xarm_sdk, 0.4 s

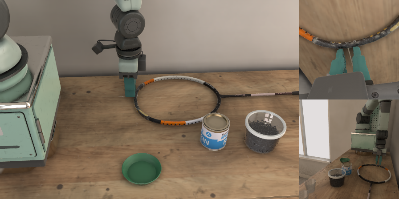R 282 173 28, 0 0 -100, -9 -100 0, 16. Camera 289 -619 642, 5 77 -64, 100 -6 0
arm.set_servo_cartesian([282.5, 173.0, 28.0, 179.9, 0.0, -5.0])
arm.set_gripper_position(147)

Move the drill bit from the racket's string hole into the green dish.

arm.set_servo_cartesian([270.5, 174.4, 15.3, 179.9, 0.0, -3.1])
